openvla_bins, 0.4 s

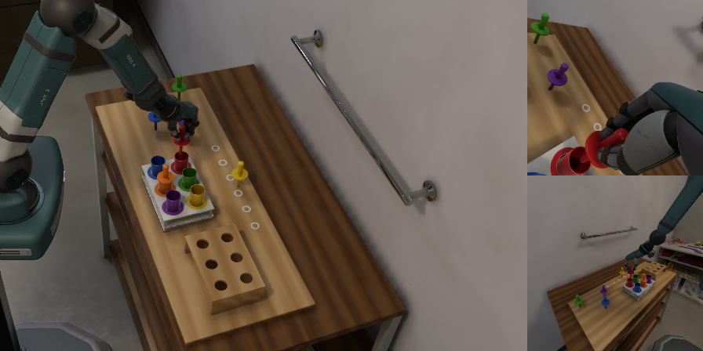R -210 -103 1894, -10 68 72, 71 -46 54, 6, tips 15 36 124, 24 58 125, 7 56 126. Base. Camera 2302, 10 -68 -72

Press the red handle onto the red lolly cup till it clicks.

127 138 136 135 133 130 0 128 128 128 128 128 128 128 128 128 128 128 128
